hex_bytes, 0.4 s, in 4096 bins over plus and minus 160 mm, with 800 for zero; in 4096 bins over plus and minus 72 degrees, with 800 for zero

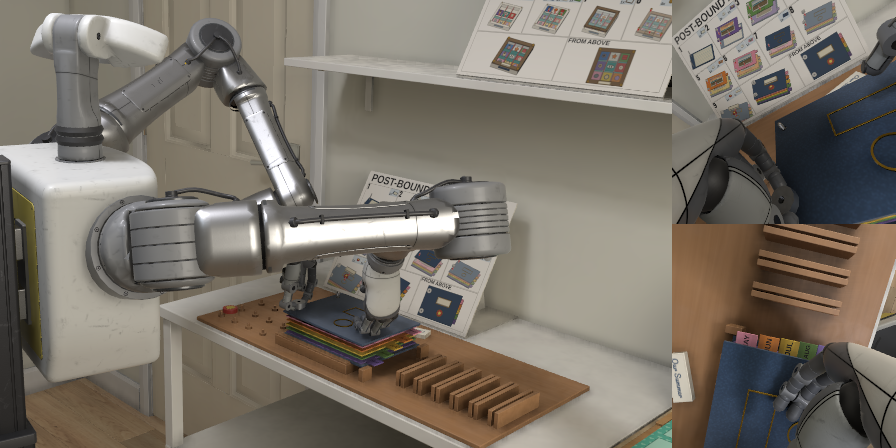R 78 577 1595, -31 44 84, 15 90 -41, 39, tips 14 23 134, 25 78 136, 6 77 135, -11 79 131. L -56 611 1661, 0 100 0, -50 0 -86, 11, tips 17 -32 122, 18 -70 124, 7 -49 68, -11 -47 60. Base. Camera 697, 1 26 97, 100 -3 0

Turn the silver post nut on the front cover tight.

8028027FD80080080083680080080080080080080E8138008008008008037FF8008027FB406DA17FD82E8027FE7DB804800800800800800800800800800
